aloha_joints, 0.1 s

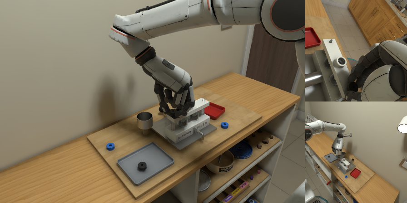R joints -17 29 79 -63 134 108, 556 80 148, 0 1 -100, -77 -64 -1, 17, tips 22 45 176, 34 83 177, 9 84 178, -14 58 83, -30 57 76. Torso joints 504. Base. Camera 63 507 577, 70 -49 -52, -59 -81 -4
[-0.295, 0.511, 1.380, -1.096, 2.331, 1.884, 0.13, 0.022, 0.045, 0.176, 0.034, 0.083, 0.177, 0.009, 0.084, 0.178, -0.014, 0.058, 0.083, -0.030, 0.057, 0.076, 0.504, 0.000, 0.000, 0.000]

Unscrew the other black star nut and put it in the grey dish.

[-0.375, 0.398, 1.550, -1.129, 2.064, 1.747, 0.02, 0.023, 0.065, 0.170, 0.032, 0.075, 0.175, 0.008, 0.074, 0.174, -0.015, 0.059, 0.080, -0.030, 0.058, 0.073, 0.504, 0.000, 0.000, 0.000]
